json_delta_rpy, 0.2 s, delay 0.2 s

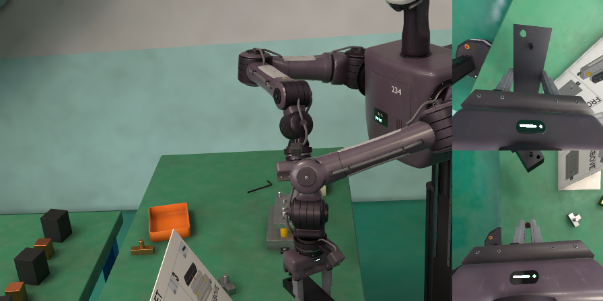R 456 77 214, 21 41 -89, 89 -45 0, 11. L 568 302 140, 0 0 -100, 100 0 0, 56. Base. Camera 1190 1382 1053, -35 -84 -41, -90 42 -9

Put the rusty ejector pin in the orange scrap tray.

{"right": {"position": {"x": 2.6, "y": -6.5, "z": -1.1}, "rotation": {"roll": -0.1, "pitch": 0.3, "yaw": -1.0}, "grip": 0.00}, "left": {"position": {"x": 0.1, "y": 0.4, "z": -0.2}, "grip": 0.42}}
